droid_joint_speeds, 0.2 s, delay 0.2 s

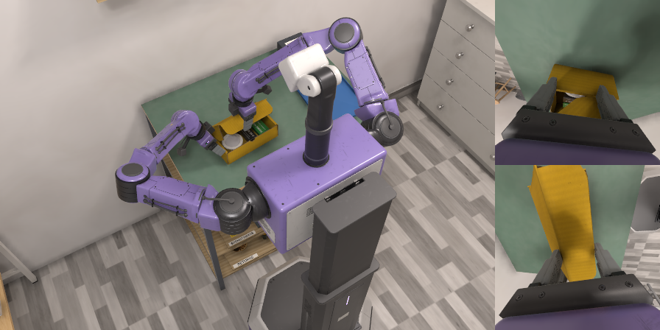R joints 125 14 57 103 -50 -71 3, 474 -6 176, 19 1 -98, -98 -7 -19, 62. L joints 94 45 69 100 -58 -59 -23, 507 97 73, 3 -43 -90, 100 8 0, 76. Torso joints 745. Base. Camera -555 497 1475, 53 -26 -81, -52 -85 -6

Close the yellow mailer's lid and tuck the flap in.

[0.00, -0.01, 0.00, -0.01, 0.01, 0.00, 0.00, 0.34, 0.00, 0.00, 0.00, 0.00, 0.01, 0.00, -0.01, 0.19, -0.001, 0.000, 0.000, 0.00]
